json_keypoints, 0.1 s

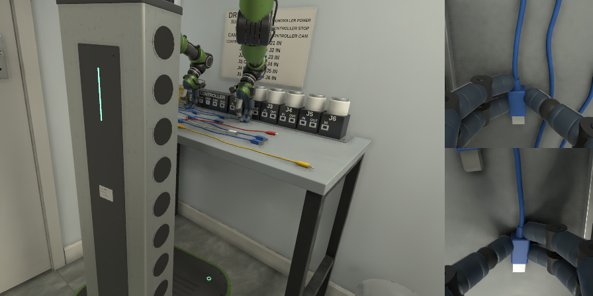R 459 -77 836, -1 -5 -100, 98 -19 0, 8, tips 0 -13 144, 12 12 145, -12 13 146. L 519 244 837, 1 5 -100, -98 19 0, 9, tips 0 13 145, 12 -12 146, -12 -14 146. Base. Camera -561 -492 1062, 85 42 -32, 46 -88 8
{"right": {"points": [459.8, -71.3, 955.9, 445.2, -74.6, 836.0, 473.2, -79.9, 836.1], "thumb": [0.0, -12.9, 144.0], "index": [11.5, 12.0, 145.4], "middle": [-11.5, 13.3, 146.2]}, "left": {"points": [517.6, 237.6, 956.5, 504.7, 246.6, 836.7, 532.9, 241.2, 836.6], "thumb": [0.0, 12.6, 144.7], "index": [11.5, -12.4, 145.8], "middle": [-11.5, -14.1, 146.5]}, "base": [0.0, 0.0, 0.000]}

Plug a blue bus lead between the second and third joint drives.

{"right": {"points": [456.0, -71.5, 956.7, 447.1, -75.0, 836.6, 466.7, -78.8, 836.9], "thumb": [0.0, 1.2, 137.6], "index": [11.5, 1.4, 141.5], "middle": [-11.5, 1.2, 141.3]}, "left": {"points": [513.3, 237.2, 957.6, 507.3, 245.6, 837.6, 526.9, 241.8, 838.0], "thumb": [0.0, -3.7, 137.6], "index": [11.5, -1.1, 142.1], "middle": [-11.5, -0.3, 141.6]}, "base": [0.1, 0.0, 0.000]}
